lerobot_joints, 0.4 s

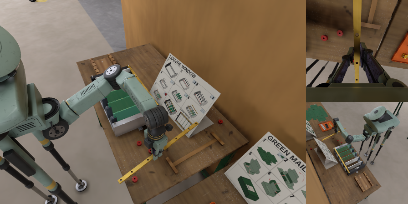R joints -11 109 78 99 69 98 -103, 590 -324 130, 0 -1 -100, 19 -98 1, 15. Torso joints 607. Base. Camera 392 -671 871, 32 61 -72, 88 -47 0
{"j1.pos": -11.4, "j2.pos": 108.8, "j3.pos": 77.5, "j4.pos": 99.0, "j5.pos": 69.5, "j6.pos": 98.1, "j7.pos": -102.5, "grip.pos": 13, "t1.pos": 606.9, "forward.pos": 0.0, "left.pos": 0.0, "turn_left.pos": 0.0}

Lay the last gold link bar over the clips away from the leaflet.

{"j1.pos": -29.0, "j2.pos": 110.2, "j3.pos": 68.0, "j4.pos": 116.4, "j5.pos": 61.7, "j6.pos": 99.0, "j7.pos": -116.8, "grip.pos": 0, "t1.pos": 607.6, "forward.pos": 0.0, "left.pos": 0.2, "turn_left.pos": 0.0}
